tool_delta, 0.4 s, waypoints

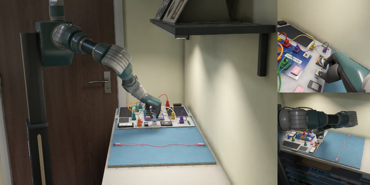R 67 525 1699, 6 98 16, 100 -7 1, 4, tips 16 33 125, 16 59 127, 6 45 64, -10 43 56, -22 42 51. Camera 593, -1 23 97, 100 3 0

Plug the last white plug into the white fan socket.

R497500501499492498496t500510497i501489496m500500499r500500500l501500500
